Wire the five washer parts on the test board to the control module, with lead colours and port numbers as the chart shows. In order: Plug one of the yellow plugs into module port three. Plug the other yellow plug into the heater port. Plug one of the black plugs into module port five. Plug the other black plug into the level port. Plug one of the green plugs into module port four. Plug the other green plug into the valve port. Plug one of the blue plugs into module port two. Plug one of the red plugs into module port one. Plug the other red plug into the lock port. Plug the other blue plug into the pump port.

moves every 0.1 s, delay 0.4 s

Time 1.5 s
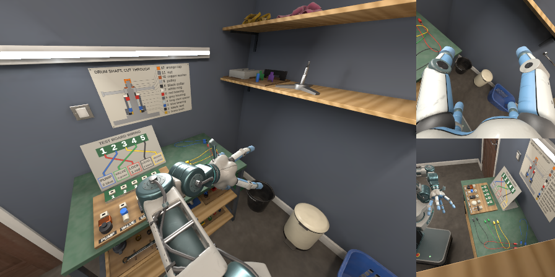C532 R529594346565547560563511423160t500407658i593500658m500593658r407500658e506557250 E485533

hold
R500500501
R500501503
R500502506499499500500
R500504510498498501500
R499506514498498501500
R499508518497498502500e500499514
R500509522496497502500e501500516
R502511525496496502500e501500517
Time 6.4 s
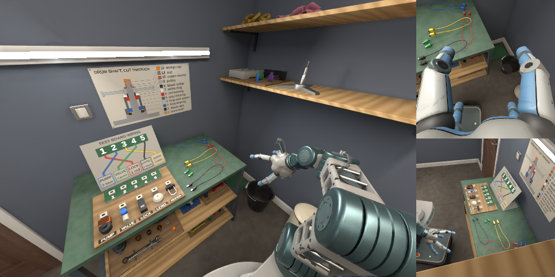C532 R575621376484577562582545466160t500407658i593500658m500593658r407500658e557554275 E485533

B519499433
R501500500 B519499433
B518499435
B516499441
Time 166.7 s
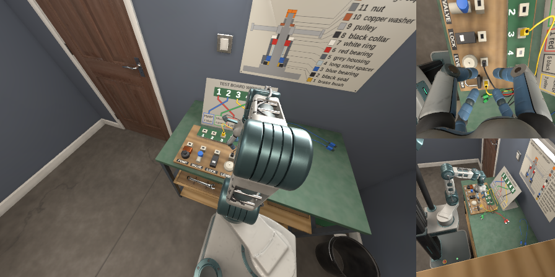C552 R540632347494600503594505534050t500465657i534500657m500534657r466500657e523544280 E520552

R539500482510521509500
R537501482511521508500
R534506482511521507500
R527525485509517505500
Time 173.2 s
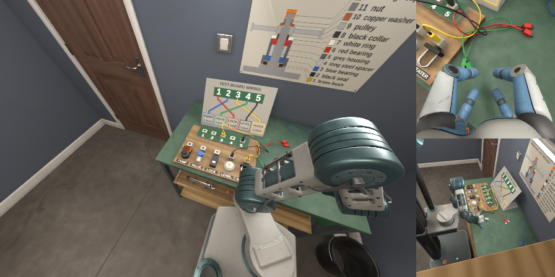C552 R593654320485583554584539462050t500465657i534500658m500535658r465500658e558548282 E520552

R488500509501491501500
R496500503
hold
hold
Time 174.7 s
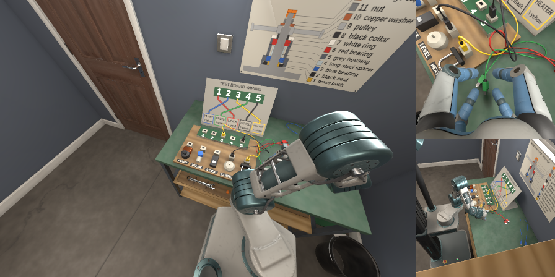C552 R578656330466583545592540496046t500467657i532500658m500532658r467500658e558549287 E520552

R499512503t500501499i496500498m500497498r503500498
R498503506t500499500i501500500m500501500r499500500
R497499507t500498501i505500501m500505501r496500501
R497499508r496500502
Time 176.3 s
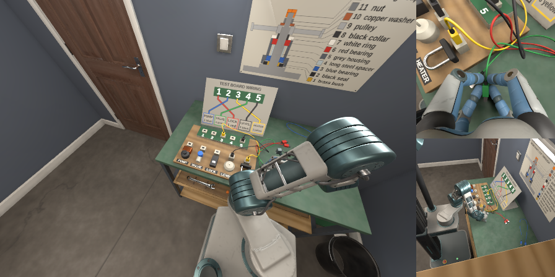C552 R578666332465583544592540498019t500483655i515500654m500521657r481500656e566554289 E520552

Rt500501500m500489496
R500498500m500489495
R502498498500501500500
R504497497500502500500t500501500i497500499r511500496
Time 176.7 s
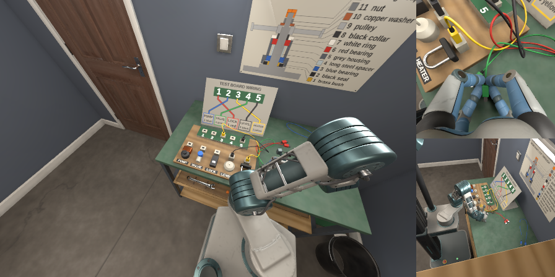C552 R578667332465583544592540498016t500486654i512500654m500520657r481500656e567554288 E520552

R506498494500504500500
R509500492500506500500r511500495
R512500490500508500500m500488495r512500495
R513500489500509500500t500501500
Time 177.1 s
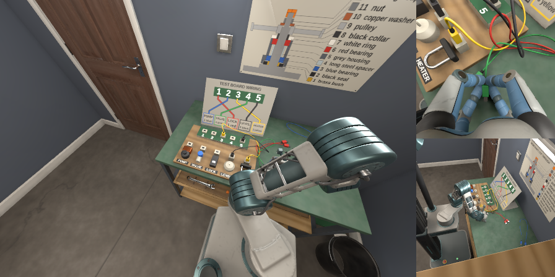C552 R578666332466583544592540497015t500486654i512500654m500520657r481500657e566554288 E520552

R514500488500510500500
R515500488500510500500
R514500488499509500500i496500499
R513501489499508500500
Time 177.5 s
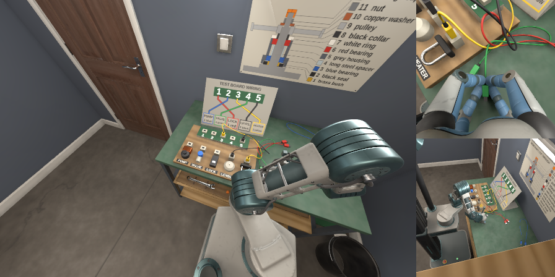C552 R583665328470583548591540488015t500487654i512500654m500520657r481500657e566553286 E520552

R510502491500507500500i496500498
R508504493500505500500t500501500
R505503496500503499500
Rr513500494
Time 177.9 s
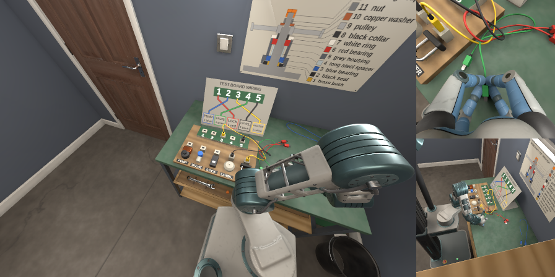C552 R589666323477583551588540475014t500487654i512500654m500520657r481500657e568553283 E520552

Rt500502499m500487494
hold
hold
hold
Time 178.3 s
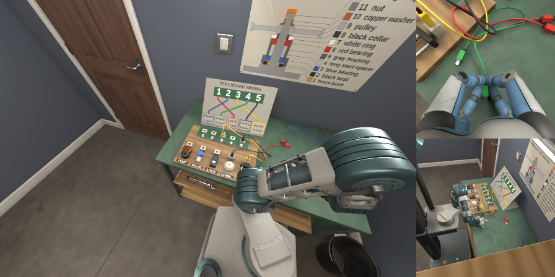C552 R592667321481583553587539469014t500487655i511500654m500520657r481500657e569553281 E520552

R500499500t500499500i499500499m500490495r510500495
Rt500490502i509500502m500500498r500500498
R500499501t500481503i519500503m500511500r489500500
Rt500480502i522500503m500514500r485500500
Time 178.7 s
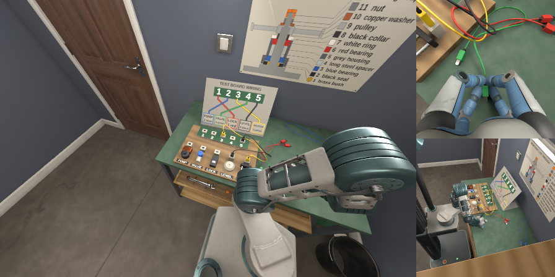C552 R592667321481583553587539469013t500488654i511500654m500520657r481500657e569553281 E520552

R499499502t500486501i517500502m500515500r485500500
R499497502m500508500r491500500
R499491501m500505501r494500501
R500484500r498500501
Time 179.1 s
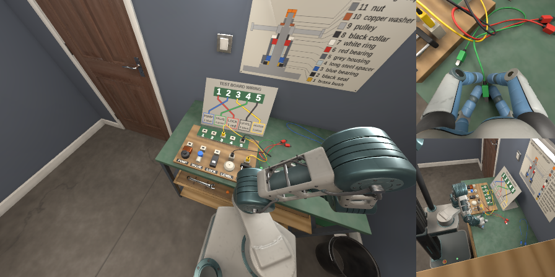C552 R592666321481583552587539469031t500475657i522500656m500525657r476500657e569553281 E520552

R498478501500503500500m500500501r500500501
R494476504500506501500m500499500r501500500
R481480513500510501500e461490502
R470487521499514500500e449493499
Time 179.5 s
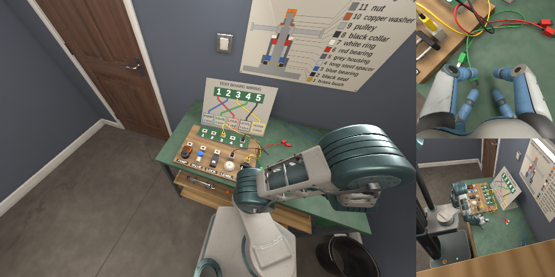C552 R591664322481583552587539469051t500465657i535500657m500536657r464500657e567552282 E520552

R463493525500516500500r501500500e447494495
R465496524501516500500e453496493
R472497519501512500500e464497492
R480498513501509500500e475498492
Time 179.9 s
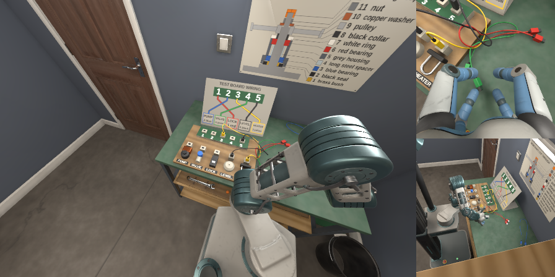C552 R586655325487583554582539459051t500465657i535500657m500535658r465500658e554548283 E520552

R489499507e487499495
Re496500498
hold
hold
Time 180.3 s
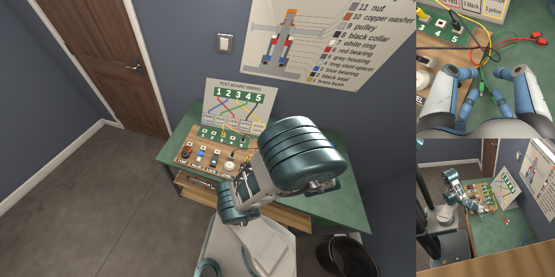C552 R573653335498583556572540443051t500465657i535500657m500535658r465500658e535546280 E520552

hold
R500504497499500500500t500504500i495500500m500495500r505500500
R499509493498500500500
R499511491t500504500i495500500m500495500r505500500
R500512492499500500500t500504500i495500500m500495500r505500500e507504495
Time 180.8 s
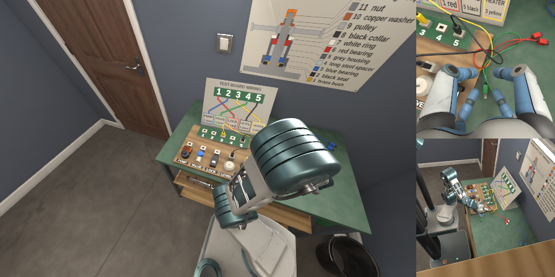C552 R571653336500583556571540442051t500465657i535500657m500535658r465500658e532546279 E520552

R501518492498501500500t500504500i496500500m500496500e512507493
R500524492t500501500i498500499m500498499r502500499e517509497
R500522495t500504499i493500498m500493498r507500498
R500516499t500501500i498500499m500498499r503500499
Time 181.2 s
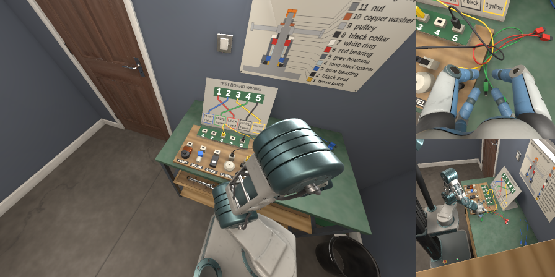C552 R571656333500584555571539441043t500469657i531500657m500531658r470500658e533546279 E520552

R499507503t500504499i494500498m500494498r506500498
R500502508t500498501i502500501m500502501r498500501
R500500510t500502500i498500500m500498500r502500500
R500500509t500499501i503500502m500503502r496500502
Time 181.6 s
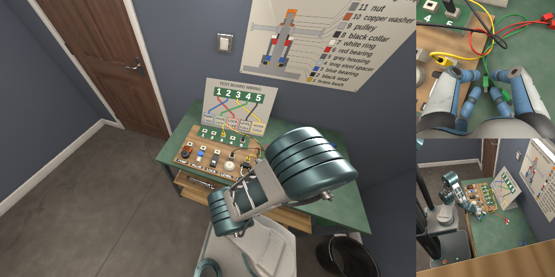C552 R571665331500585553570538440036t500472657i526500657m500527657r474500657e540549278 E520552

R500500506r497500501
R501500504t500504500i497500501m500497501r503500501
Rt500505500
R500501500t500505500i495500500m500495500
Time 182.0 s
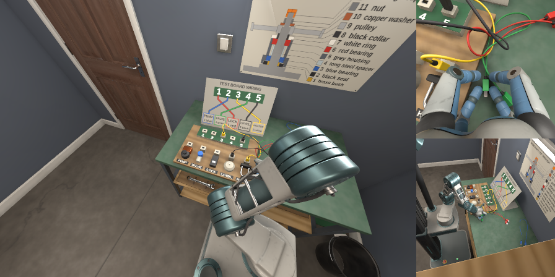C552 R571667333500585553570538440032t500473657i524500656m500524656r476500656e542550280 E520552

Rt500505500i495500500m500495500r505500500
R500500498t500501500i499500500m500498500r502500500
Rt500503498i494500497m500493497r507500497
Rt500506497i490500495m500488494r513500494
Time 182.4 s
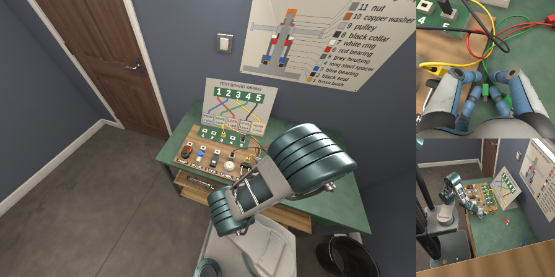C552 R571667335500585553570538440027t500477657i523500658m500523658r477500658e542551281 E520552

Rt500508497i488500495m500486494r514500494
Rt500506498
Ri496500498r513500494
R500498500m500487494
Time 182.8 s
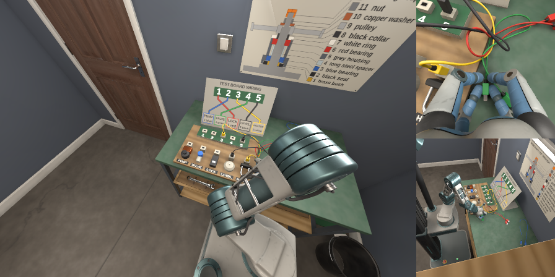C552 R571667335500585553570538440021t500481657i519500657m500521658r479500658e542551281 E520552

R500497497499500500500
R499498493498501500500
R499499487497502500500
R499500481496502500500e489498489
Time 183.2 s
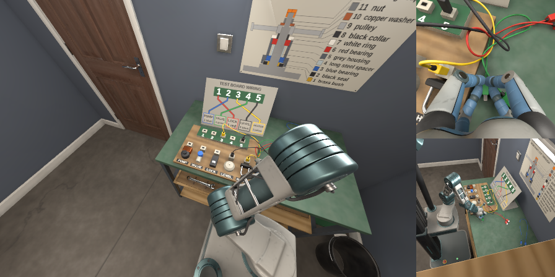C552 R571667335500585553570538440013t500487654i510500653m500520658r481500658e542551281 E520552

R499500476494503500500e487498487
R498500473494504500500t500499501i501500501m500491496r510500496
R498500474494504500500t500497502i504500503m500494498r506500498
R499501474493504501500
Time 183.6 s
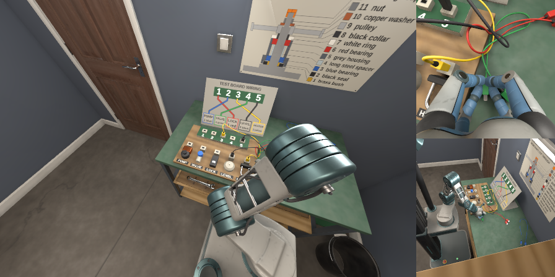C552 R571666331501586551570536438013t500487654i510500653m500519658r481500658e540549279 E520552

R499502476494503501500t500499500i501500500m500492496r508500496
R499504481495502501500t500501499i498500499m500490495r511500495
R500502489t500497500i503500500m500496497r505500497
Rt500487501i514500502m500507499r493500499
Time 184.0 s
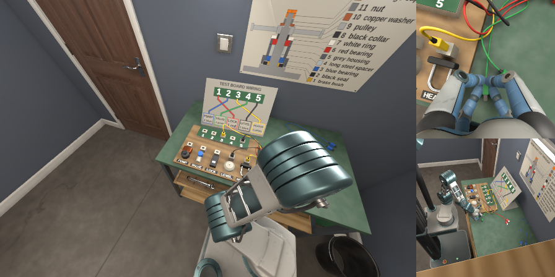C552 R570666320503590544566531432015t500486655i511500654m500520658r480500658e534548274 E520552

R500500501t500481502i522500503m500514500r486500500
R501500502i519500502m500514500r485500500
R501499502t500491501
R500497502m500507500r493500500
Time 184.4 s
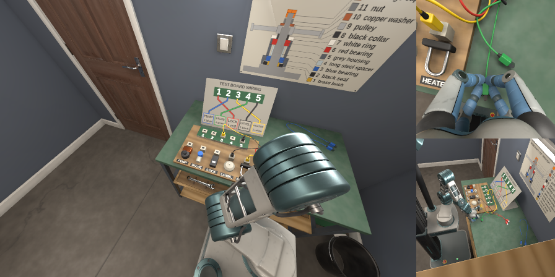C552 R570667312504593538563527428016t500485655i512500655m500520658r480500658e532547273 E520552

R500490501i502500500m500505500r495500500
R500482501m500502500r498500500e482497492
R500474506m500499500r501500500e477496489
R500471510500500500500
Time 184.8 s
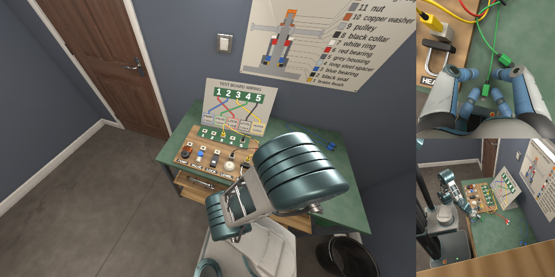C552 R570667313504593537563527428046t500466657i532500657m500532657r468500657e532547273 E520552

R500480509
hold
hold
hold
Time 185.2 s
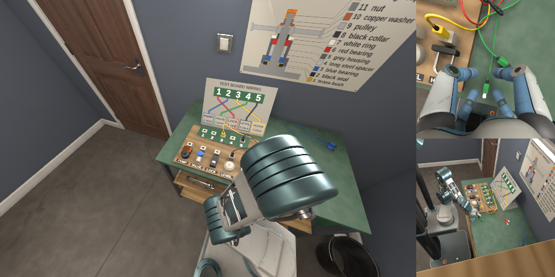C552 R570660314504593537563527427052t500465658i534500657m500536657r464500657e525546271 E520552

hold
R499483502498495499500
R498467504496489497500
R496460505495483496500
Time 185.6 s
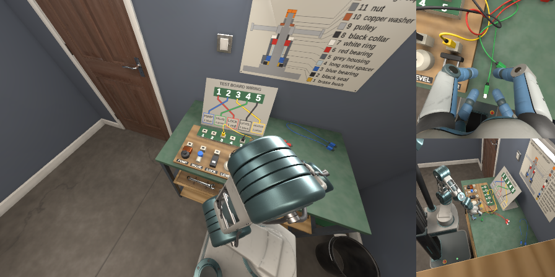C552 R570655316504593537563527427050t500465658i534500657m500535657r465500657e521545270 E520552

R495461507493478496500
R495466508492476496500e490500505
R495474507492476497500e495500508
R496483507492476497500
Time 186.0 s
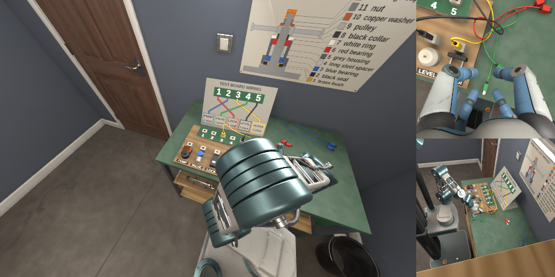C552 R570646317503594534571522434050t500465658i534500657m500535657r466500657e517544268 E520552

R497489506493475497500
R497495505493475497500
R498499505493475498500
R498500505493475498500
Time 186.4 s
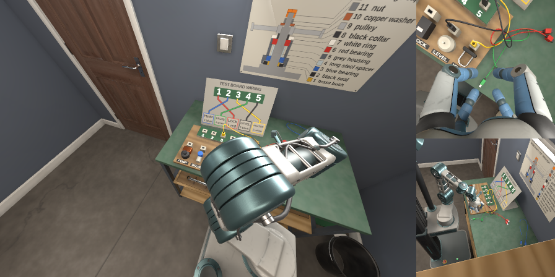C552 R567633319498597523591511460050t500465658i534500657m500535657r466500657e512544268 E520552

R498500504493476498500
R498500504493476498500
R499500504494475499500
R500500504494475499500
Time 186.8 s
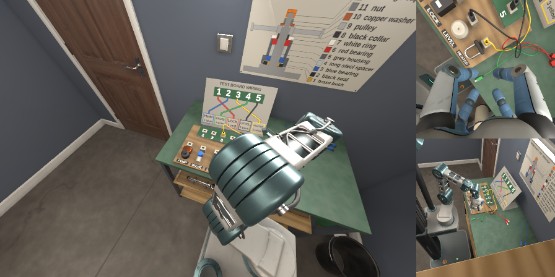C552 R566631322496599512600505496050t500465658i534500657m500535657r466500657e515544270 E520552

R501500503493476499500
R501500503493476500500
R502500503493475500500
R502500502493475500500
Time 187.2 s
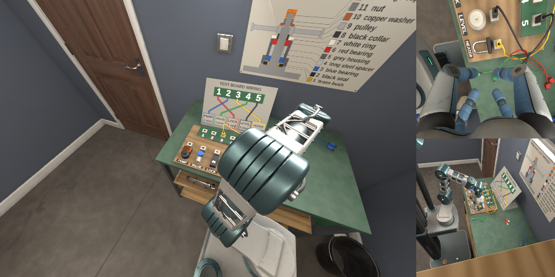C552 R565631323495600501595504532050t500465658i534500657m500535657r466500657e519545274 E520552

R502501502493475500500
R503501502493476501500
R504500502492476501500
R504500502492475501500
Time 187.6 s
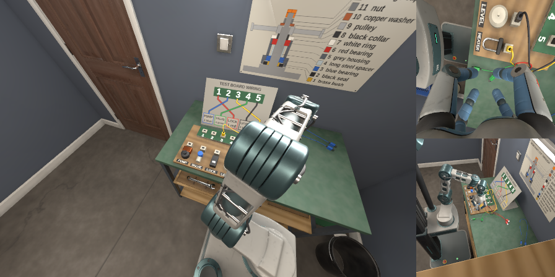C552 R566631324498599489577509564050t500465658i534500657m500535657r466500657e521546278 E520552

R504501502492475502500
R504501502492476502500
R505501502491476502500
R505500502491476502500
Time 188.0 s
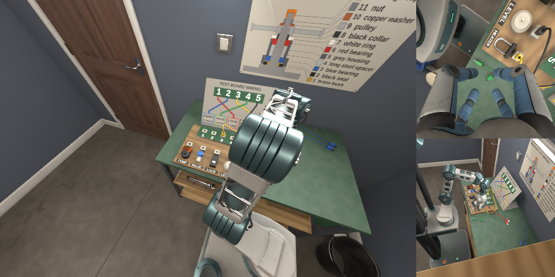C552 R567631324502598479549518585050t500465658i534500657m500535657r466500657e523547285 E520552

R505500502491476503500
R506501501491476503500e503504517
R506501501491476503500
R505501502490476503500
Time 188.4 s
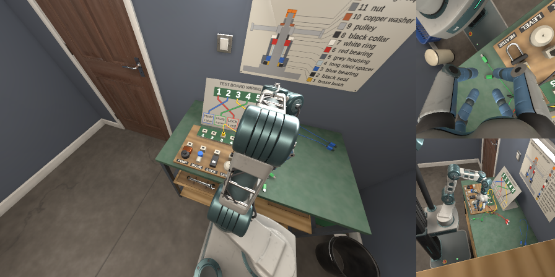C552 R570631325509595469515529594050t500465658i534500657m500535657r466500657e525548292 E520552

R506501502490476504500
R507501502490477504500
R506500501489477504500
R506500501489477504500
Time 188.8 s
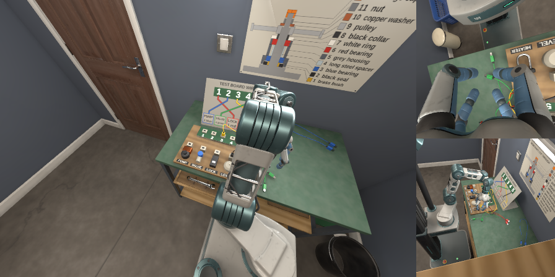C552 R572631325517591462480541589050t500465658i534500657m500535657r466500657e527549299 E520552

R507501501489478504500
R507501501488478504500
R506500501488478504500
R505500501488478504500
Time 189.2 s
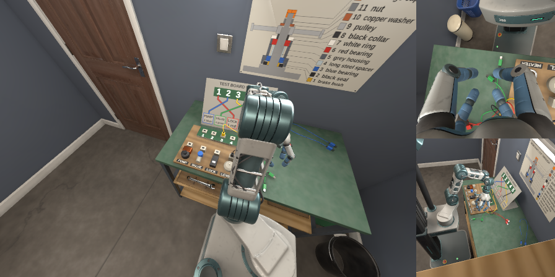C552 R575631326526586455449552569050t500465658i534500657m500535657r466500657e529550304 E520552

R505502500488478505500
R506507501487479505500
R506515501487479504500
R505529501487480504500e494510513
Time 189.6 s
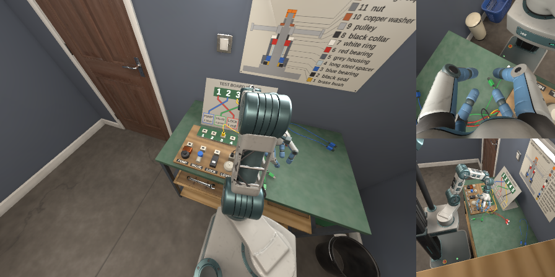C552 R578631326536579451427557538050t500465658i534500657m500535657r466500657e529550308 E520552

R503540500488482504500
R502541500492487503500
R501535500496493501500
R500520499499497501500
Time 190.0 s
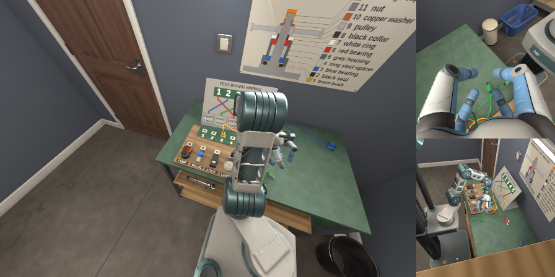C552 R581636326547573450417555502050t500465658i534500657m500535657r466500657e529552312 E520552

R499507500
hold
hold
R503515497501500500500t500501500m500501500
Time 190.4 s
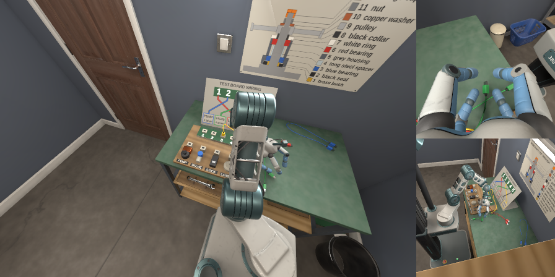C552 R582651326553568449416552482050t500465658i534500657m500535657r466500657e528558320 E520552

R506529495501499501500t500504499i495500499m500496499r505500499
R504522496t500502500i498500500m500498500r502500500
R501507499t500503499i496500499m500496499r504500499
R499500500501500500500t500500501i500500501m500500501r500500501
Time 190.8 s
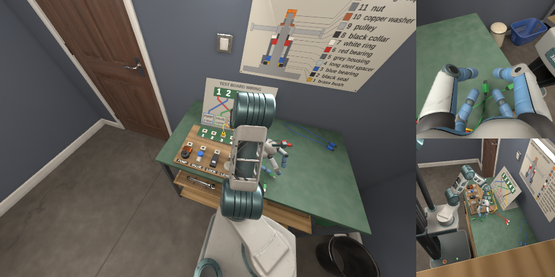C552 R582654326553569450416551482050t500466658i534500657m500535657r466500657e529559321 E520552

R500501500m500500501
R501510500
R501517500t500506500i494500500m500495500r505500500
R500513501t500513500i487500500m500488500r513500500
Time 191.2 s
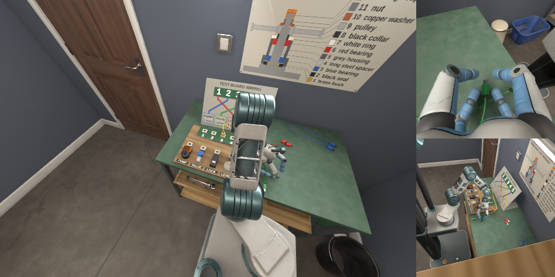C552 R583660325553570451416550481045t500468657i531500657m500532657r469500657e530561324 E520552

R499505501m500488500
R499502501t500506500i494500500m500493500r506500500
R499502501t500502499m500499499r502500499
R499502501t500503498i496500498m500496498r506500497
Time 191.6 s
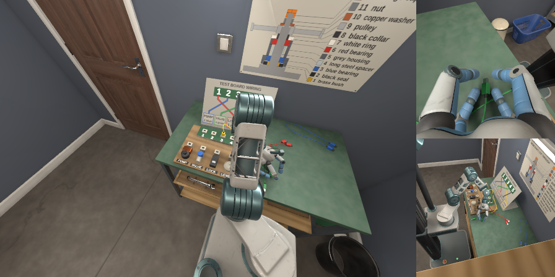C552 R583665325552570451416551482041t500471658i530500658m500530657r470500658e530562325 E520552

Rt500501500i498500500m500496500r505500499
R499501500i498500500m500495500
R499501501r504500500
Rm500495500r505500499
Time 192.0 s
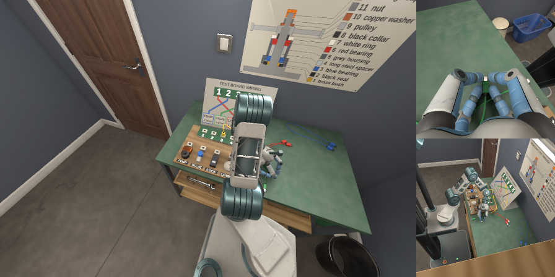C552 R583666326553570451416551482023t500481657i521500658m500522657r478500658e530564327 E520552

hold
Rm500496499r507500498
Rr507500497
Rr508500497
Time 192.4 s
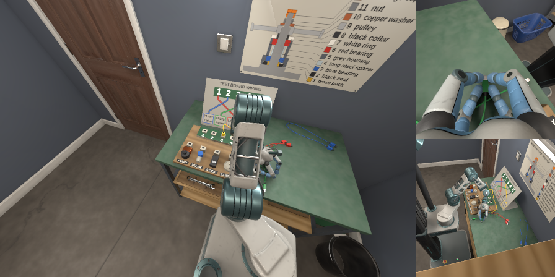C552 R582666326553570451416551482020t500481658i519500658m500520658r478500659e530564327 E520552

R500499499r508500496
R500490499m500496498r509500496
R500480500
R500475500r509500496
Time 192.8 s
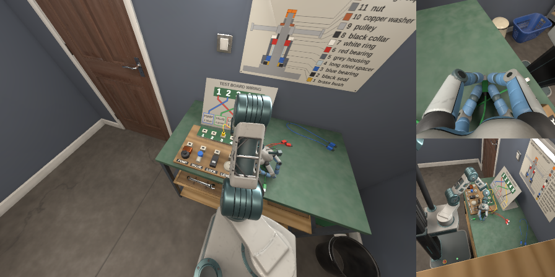C552 R582666326552570451416551482019t500481658i519500658m500519658r478500659e530564327 E520552

R500475500m500495497r510500495
R500484499
Rr510500495
R501499500m500494497r510500495
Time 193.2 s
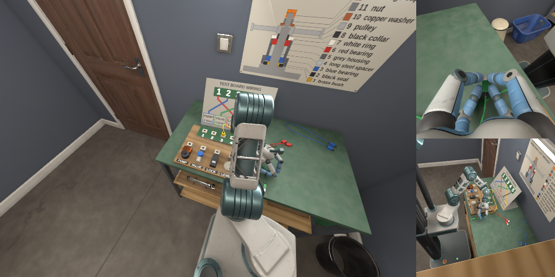C552 R582661326552570452416551482020t500481658i519500658m500520658r479500659e530561324 E520552

hold
R500500500m500493497r510500495
hold
Rm500492497
